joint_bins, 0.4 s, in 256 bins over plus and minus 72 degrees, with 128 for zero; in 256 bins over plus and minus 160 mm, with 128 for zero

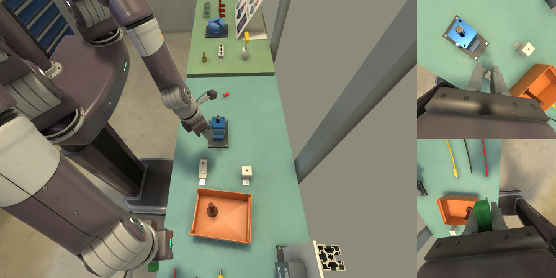R joints 45 25 31 93 0 31 -142, 336 -462 1094, 0 0 -100, -99 -13 0, 24. L joints -45 45 27 84 -50 22 -60, 425 -84 1008, 31 10 -95, 46 -88 6, 22. Torso joints 904. Base. Camera 479 -482 1602, -7 53 -85, 100 4 -6

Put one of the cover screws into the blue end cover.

128 128 128 128 128 128 128 0 127 146 107 119 192 142 88 60 128 128 128 128
